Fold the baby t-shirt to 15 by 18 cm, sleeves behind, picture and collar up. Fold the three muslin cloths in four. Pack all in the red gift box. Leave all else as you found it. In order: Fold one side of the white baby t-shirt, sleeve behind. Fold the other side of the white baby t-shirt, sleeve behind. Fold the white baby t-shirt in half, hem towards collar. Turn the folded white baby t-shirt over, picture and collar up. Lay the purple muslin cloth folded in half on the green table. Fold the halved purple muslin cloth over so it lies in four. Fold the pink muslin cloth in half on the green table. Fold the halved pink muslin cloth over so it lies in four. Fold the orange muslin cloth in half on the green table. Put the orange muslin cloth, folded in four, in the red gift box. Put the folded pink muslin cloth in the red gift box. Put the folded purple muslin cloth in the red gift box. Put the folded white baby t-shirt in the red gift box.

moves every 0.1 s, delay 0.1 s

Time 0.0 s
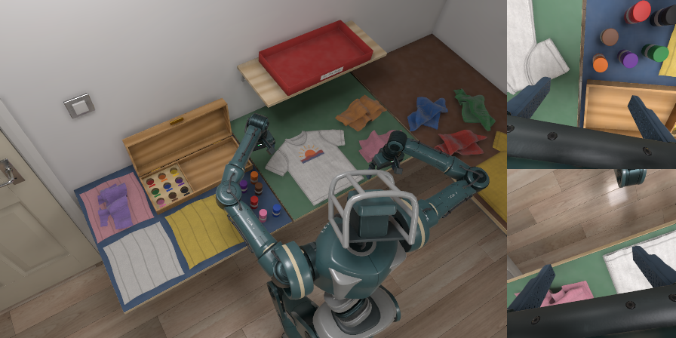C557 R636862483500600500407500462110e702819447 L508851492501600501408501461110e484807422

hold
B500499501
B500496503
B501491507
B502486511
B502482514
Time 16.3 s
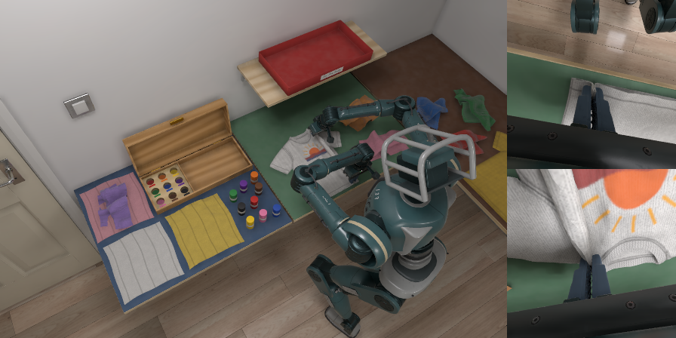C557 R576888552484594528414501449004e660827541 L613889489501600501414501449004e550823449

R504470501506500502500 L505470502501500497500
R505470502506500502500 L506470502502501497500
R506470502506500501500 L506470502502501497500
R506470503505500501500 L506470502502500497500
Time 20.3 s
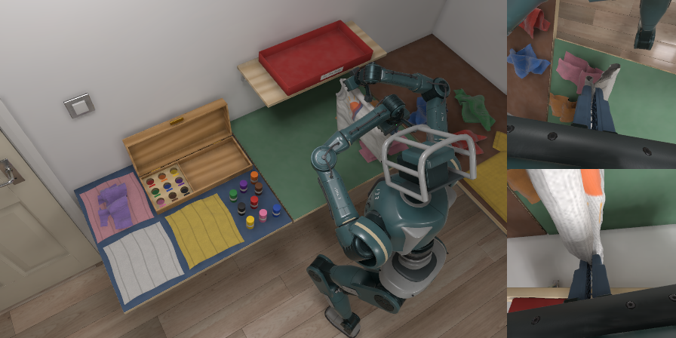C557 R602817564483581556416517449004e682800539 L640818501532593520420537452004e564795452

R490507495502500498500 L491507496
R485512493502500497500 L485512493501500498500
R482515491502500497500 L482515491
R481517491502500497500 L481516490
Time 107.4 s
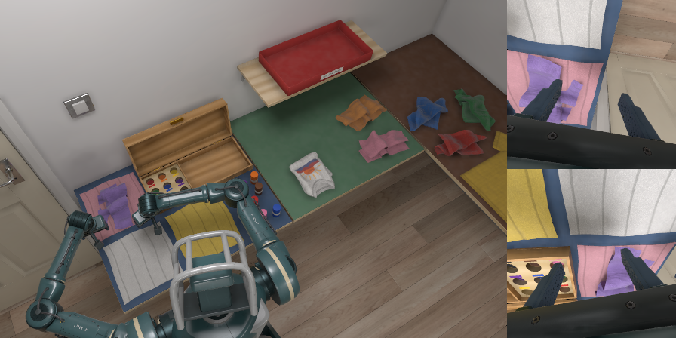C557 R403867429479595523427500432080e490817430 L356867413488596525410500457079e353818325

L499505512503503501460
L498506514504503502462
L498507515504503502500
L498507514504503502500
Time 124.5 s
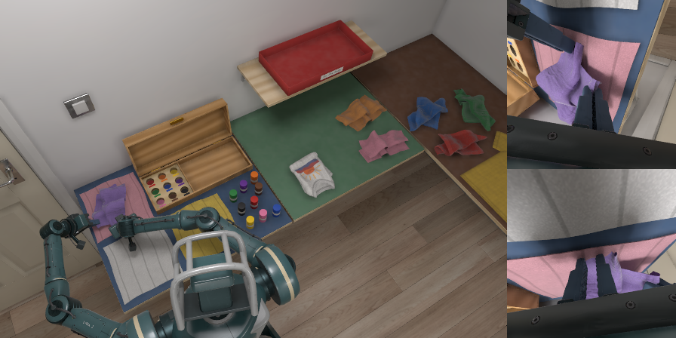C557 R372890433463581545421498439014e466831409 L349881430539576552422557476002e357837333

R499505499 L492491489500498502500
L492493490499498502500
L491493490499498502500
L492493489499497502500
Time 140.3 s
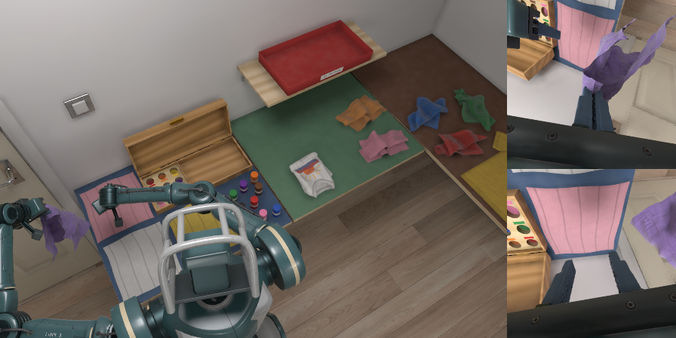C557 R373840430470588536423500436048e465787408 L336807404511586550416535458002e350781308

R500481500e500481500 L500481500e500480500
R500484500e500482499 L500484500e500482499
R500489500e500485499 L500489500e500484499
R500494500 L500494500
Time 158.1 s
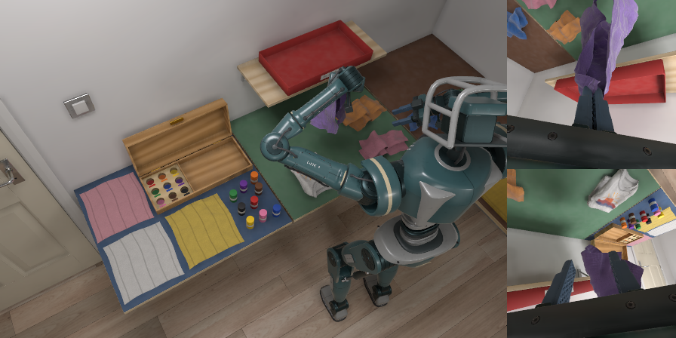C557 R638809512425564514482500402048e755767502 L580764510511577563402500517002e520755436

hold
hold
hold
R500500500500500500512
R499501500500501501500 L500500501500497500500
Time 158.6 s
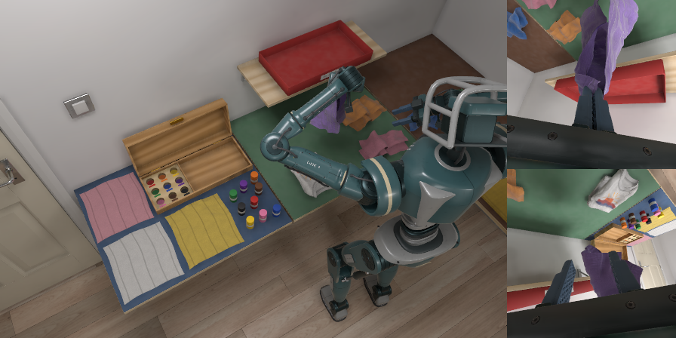C557 R638809512425564514482500402048e755767502 L580764510511577563402500517002e520755436

R498501500500502502500 L501500502499493500500
R496502500500503502500 L502500503499489500500
R495503501500504503500 L501500503499487500500
R495503500500504503500 L501500503499486501500
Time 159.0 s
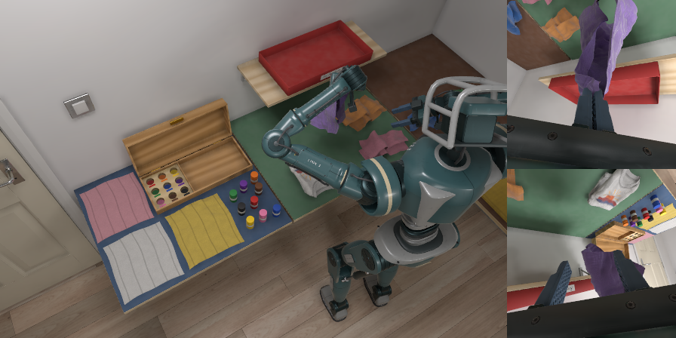C557 R637810512424563516479500402060e754768502 L581764511505577563400500508002e521754439

R495503500501504503500 L502500503498486500500
R495503500501504503500 L502500504498485500500
R494503500501505504500 L501500503499485500500
R494503500501505504500 L501500503499486500500
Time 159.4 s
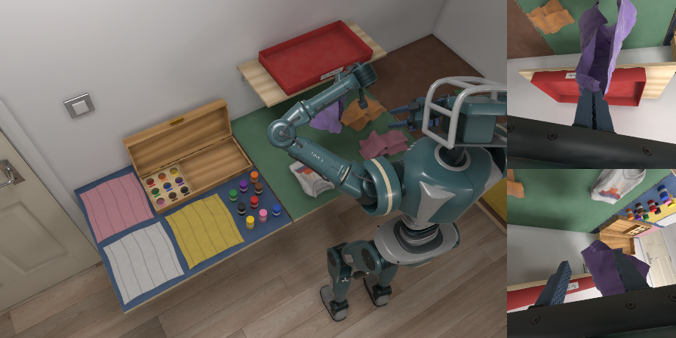C557 R635811512422559522473500404060e753771504 L581764512492579561401500487002e525750445

R494503499501505503500 L502499503499486500500
R494503500501505503500 L502500504499485500500e512488513
R494503501501504503500 L502500504499485500500e512484509
R496502501500503502500 L501500504499486499500e513481506
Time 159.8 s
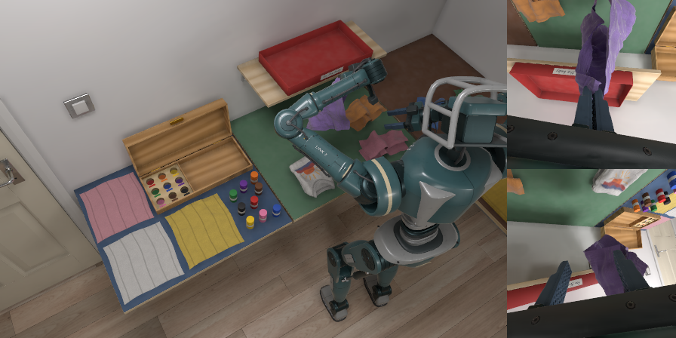C557 R632812512421555529466500406060e750776505 L582764513479580556406500466002e530745451

L501500503499487499500e512481504
L501500501499491500500
hold
L500500500
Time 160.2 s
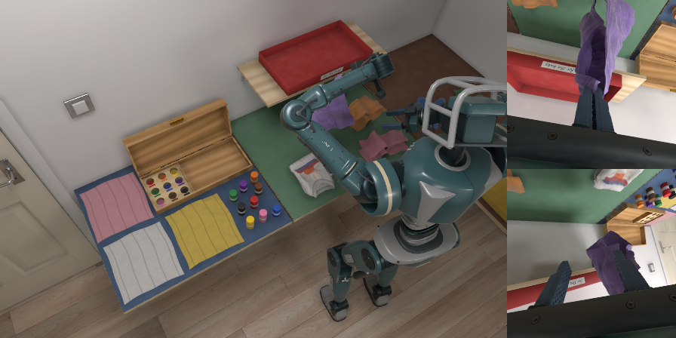C557 R631813513421553531463499407060e749777506 L582764515470581551414500449002e535738453

hold
hold
R500500500
hold
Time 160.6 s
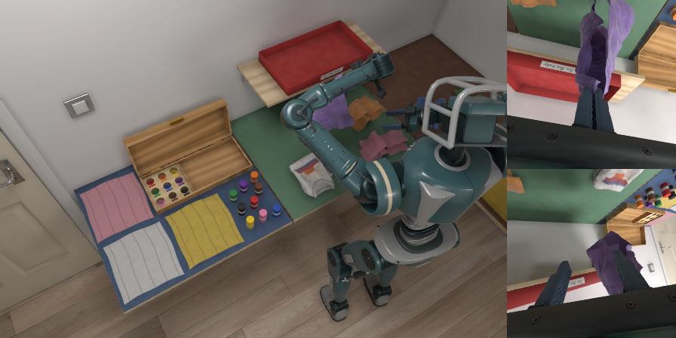C557 R631813513421553531463499407060e749777506 L582764515470581550414499449002e535738453

hold
hold
hold
hold
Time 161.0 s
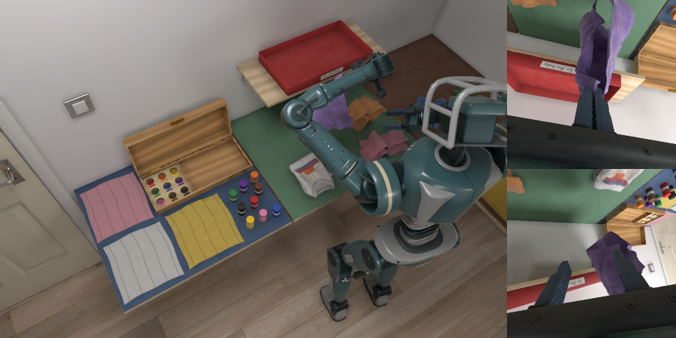C557 R631813513421553531463499407060e749778506 L582764515470581550414499449002e535738453

hold
hold
hold
hold
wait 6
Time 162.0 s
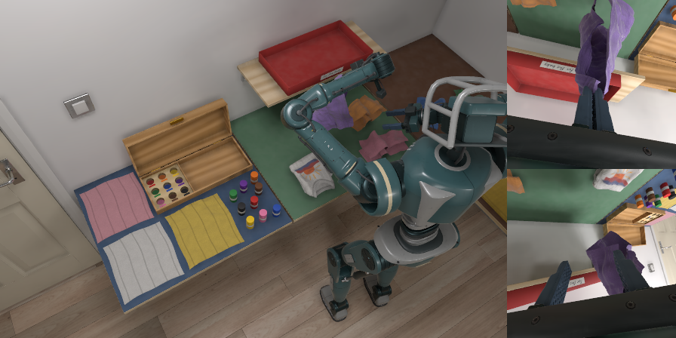C557 R631813513421553531463499407060e749778506 L582764515470581550414499449002e535738453

R497501500501501501480 L500500501500499499500e502496499
R494502501502502503500 L501500503500497499500e504492499
R492503501503504504500 L501500505500495500500e507490501
R490503502504505505500 L502500506500495501500e508490503
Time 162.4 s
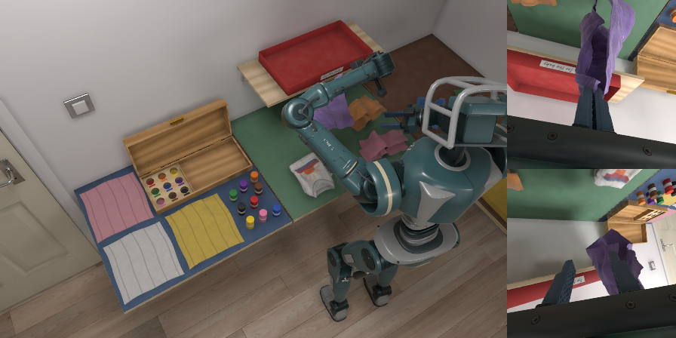C557 R629813513420550534461500408043e748779507 L583764515469581549415500447002e536737453

R488502502504506506500 L501500506500494500500e508491503
R488502502504506506500 L501500506501494500500e508491503
R489503501504506506500 L501500506501494500500e509491503
R489503502504506506500 L502499506500494500500e510491503
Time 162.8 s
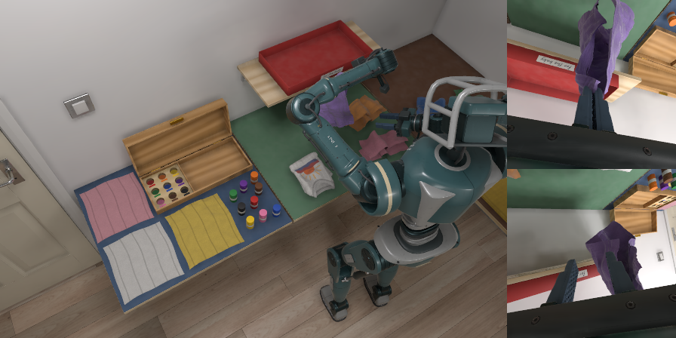C557 R624815514420541543453502412040e742788509 L583765518465581547420500440002e539733454

R489503502504505506500 L502500506500494500500e509494505
R488502502504505506500 L501500506500494500500
R488503502504506506500e483519501 L501500506500494500500
R488503502504506506500 L501500506500494500500
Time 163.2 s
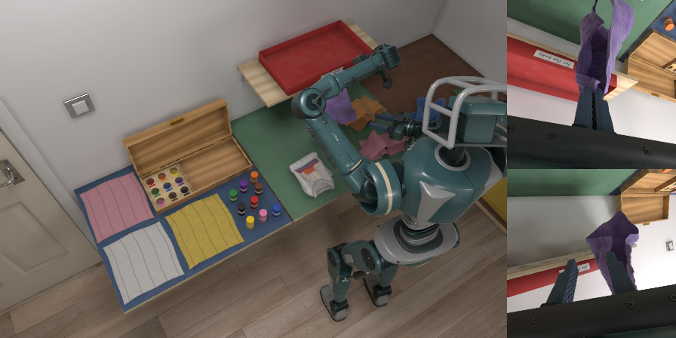C557 R619816514420531552446503416040e736797510 L584764521461581543426500433002e543730456

R488503501504506506500 L501500506500494500500e509495505
R489503501504505506500 L502500506500495500500e510493503
R489503502504505506500 L502499506501495500500e511492503
R488503502504506506500 L502500506500494500500e511493503
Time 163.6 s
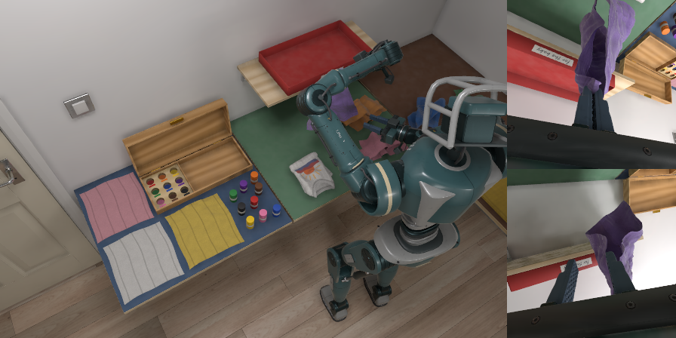C557 R614817515423521560439503421040e728806509 L585764523458581540432500427002e547728458

R488503502503506506500 L501500506500494500500e511494505
R488503501503505506500 L501500506500494500500
R489503501504505506500 L501500506500494500500
R489503501504506505500 L501500506500494500500e511495504
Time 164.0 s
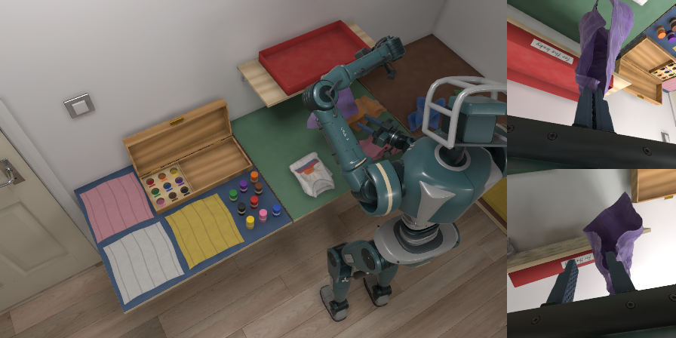C557 R609818516427511567432501426040e721813507 L585764526454581536439500421002e551726460

R491502501503505504500 L501500505500496501500e511492501
R494501501502503503500 L501499503501497501500e508493499
R497501501501501502500 Le504496499
hold
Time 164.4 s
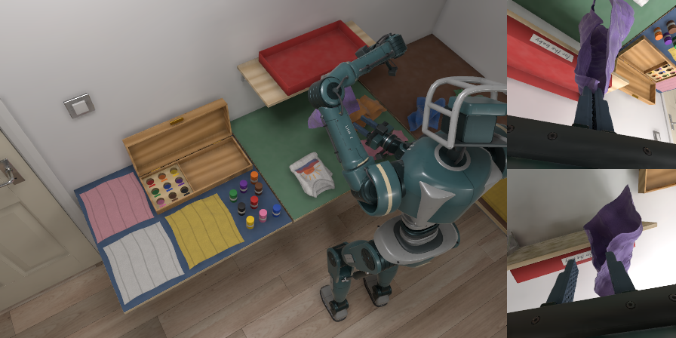C557 R606819516431504572428501431040e714819505 L586764528451581534443500418002e555723461

hold
hold
hold
hold
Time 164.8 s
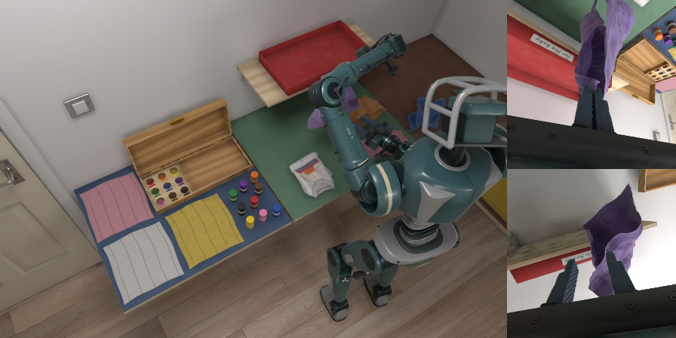C557 R605819516431503572428500431040e714819505 L586764528452581534443500418002e556723461

hold
hold
hold
hold
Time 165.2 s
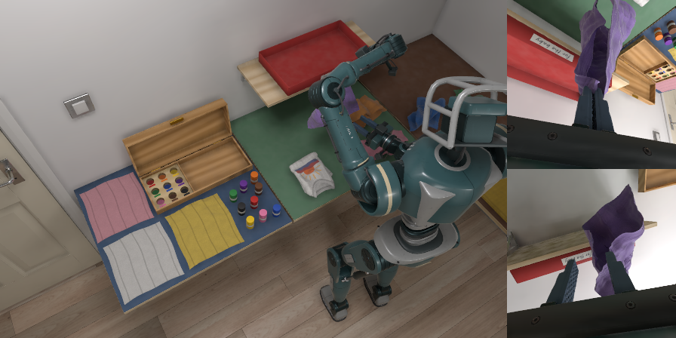C557 R605819516431504572428500430040e714819505 L586764528452581534443500418002e556723461

hold
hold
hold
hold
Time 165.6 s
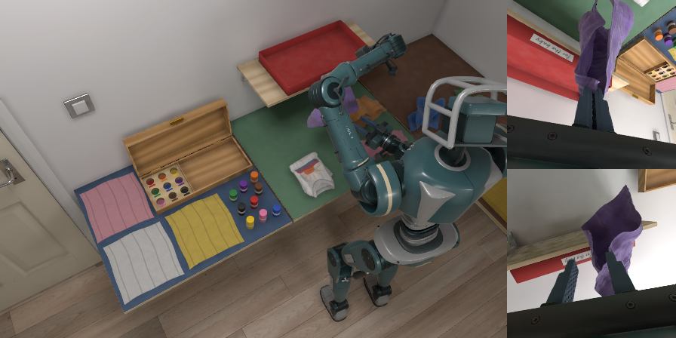C557 R605819516431504572428500430040e714819505 L586764528452581534443500418002e556723461

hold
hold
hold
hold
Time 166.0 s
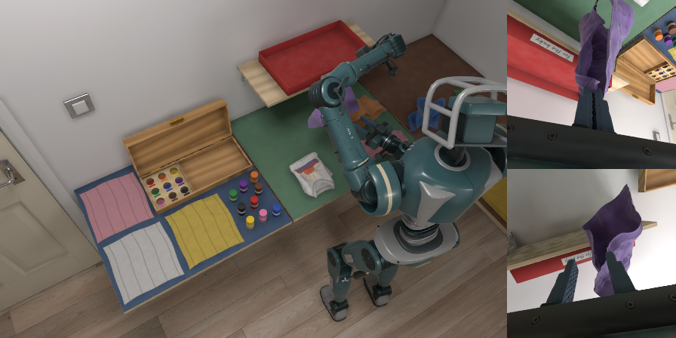C557 R605819516431504572428500430040e714819505 L586764528452581534443500418002e556723461

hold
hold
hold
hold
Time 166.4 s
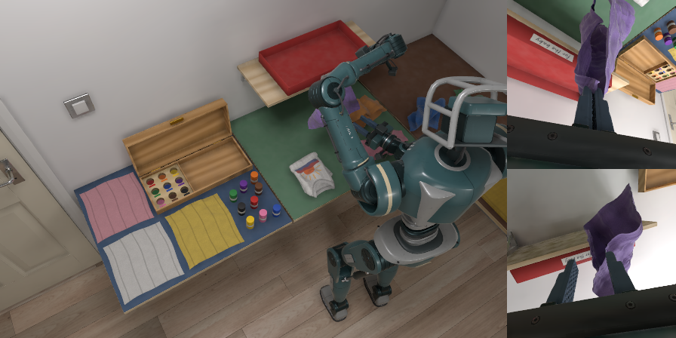C557 R605819516431504572428500430040e714819505 L586764528452581534443500418002e556723461

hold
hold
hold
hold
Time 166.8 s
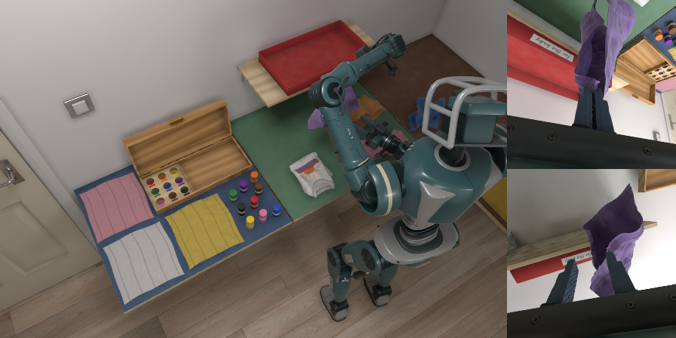C557 R605819516431504572428500430040e714819505 L586764528452581534443500418002e556723461

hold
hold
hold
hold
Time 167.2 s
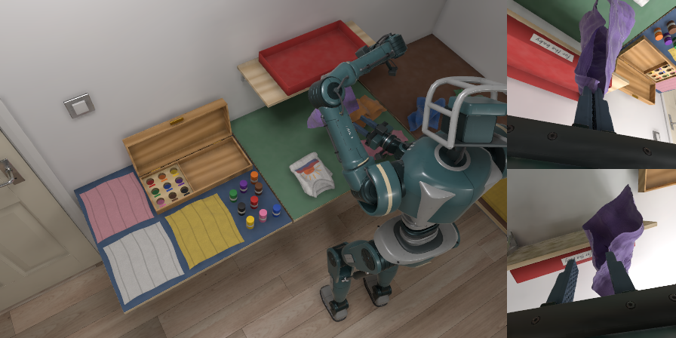C557 R605819516431504572428500430040e714819505 L586764528452581534443500418002e556723461

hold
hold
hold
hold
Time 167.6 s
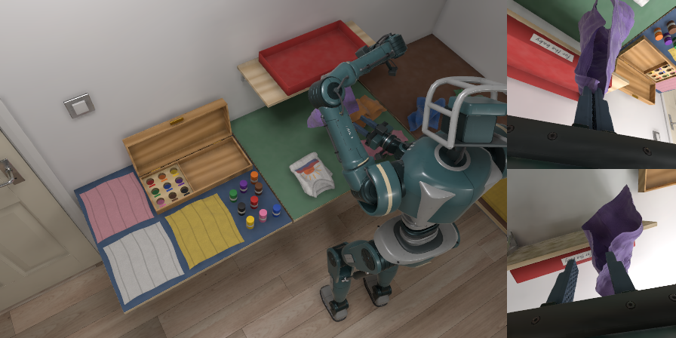C557 R605819516431504572428500430040e714819505 L586764528452581534443500418002e556723461

R498500502
R495500505
R491500509
R489501511
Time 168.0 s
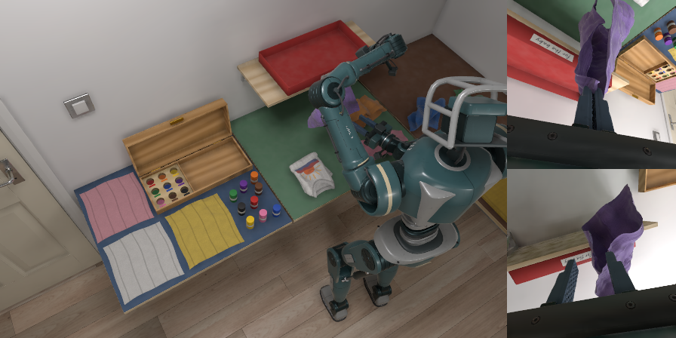C557 R604819518430504572428500430040e714819505 L586764528452581534443500418002e556723461

R488501512
R488501511e491496505
R489500511e491495505
R489500511e491496504
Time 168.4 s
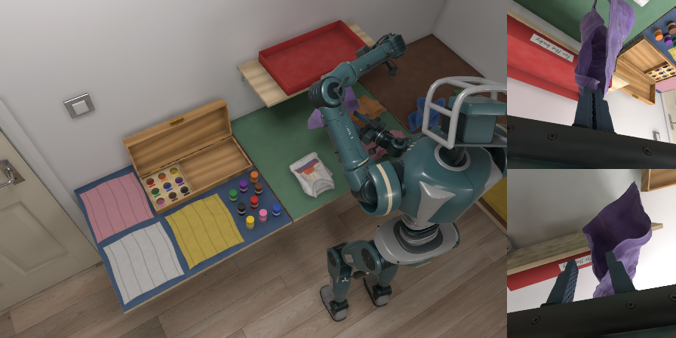C557 R599820523431503572428500431040e710818507 L586764528452581534443500418002e556723461

R489500511
R489501512
R488501512
R488500511
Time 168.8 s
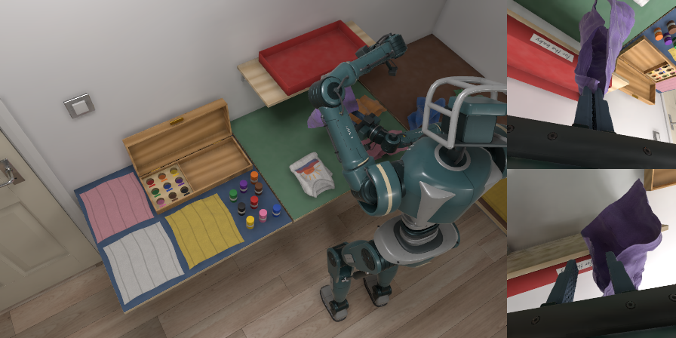C557 R594820528431503572428500431040e706817508 L586764528452581534443500418002e556723461

R491500508
R494500506
hold
hold
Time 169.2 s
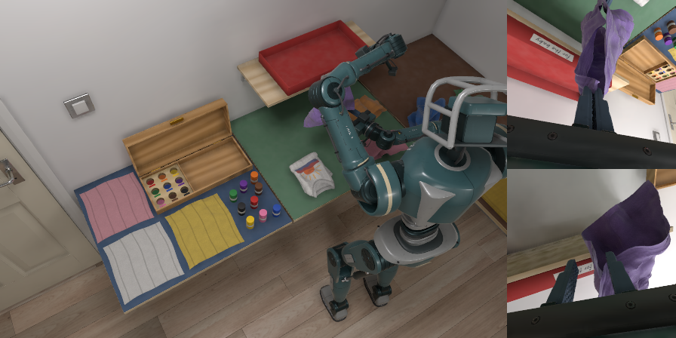C557 R591820531431504572428500431040e703816509 L586764528452581534443500418002e556723461

hold
hold
hold
hold
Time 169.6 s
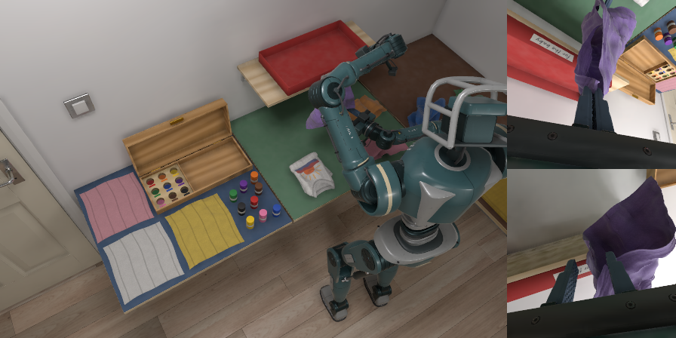C557 R591820531431504572428500431040e703816509 L586764528452581534443500418002e556723461

hold
hold
R500500500500500500460
hold
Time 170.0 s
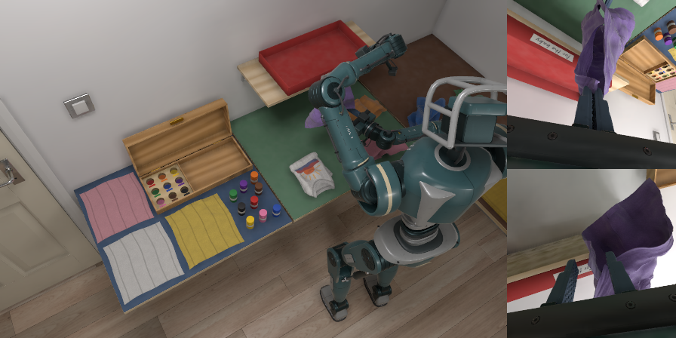C557 R591820531431504572428500431040e703816509 L586764528452581534443500418002e556723461

hold
hold
hold
hold
